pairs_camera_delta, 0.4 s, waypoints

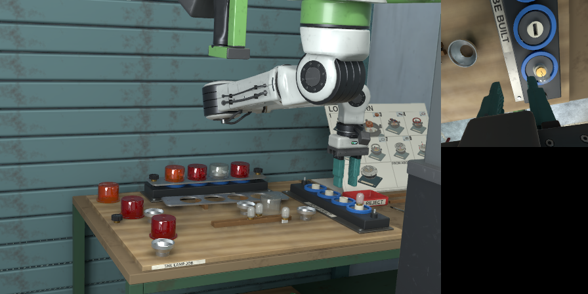R 325 90 1609, -4 98 20, 92 -4 39, 34. Base. Camera 511, 5 -98 -20

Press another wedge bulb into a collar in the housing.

position x=-50 y=+10 z=-9 rotation rx=-1.5 ry=+28.2 rz=+5.7 | base forward=+0 left=+0 turn_left=+0.0
